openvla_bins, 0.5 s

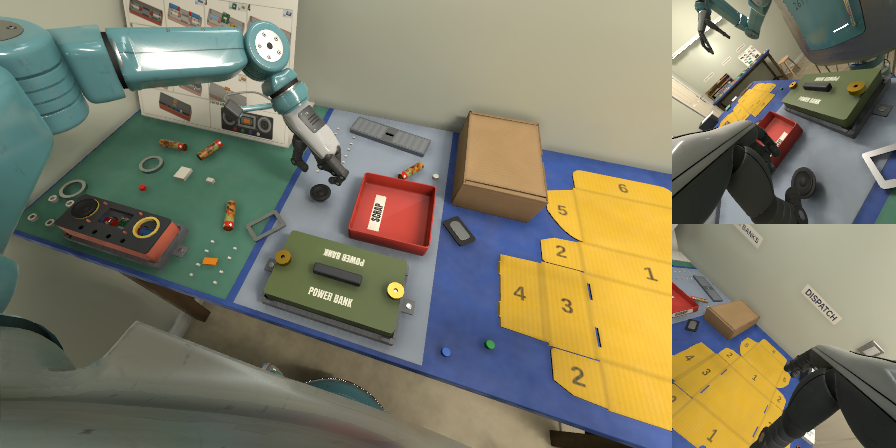R 500 84 134, 0 55 84, 31 -80 52, 96, tips 15 -12 123, 21 106 124, 4 106 125. L -34 -90 545, -1 57 82, -84 -45 30, 31, tips 16 -15 107, 16 -79 107, 6 -43 74. Base. Head 18 57. Camera 471, 0 -54 -84

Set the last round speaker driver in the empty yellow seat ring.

128 128 128 128 128 128 255 128 128 128 128 128 128 128 128 128 130 133 137 128 128 128 82 128 128 128 128 128 128 128 128 128 128 128 128 128 128
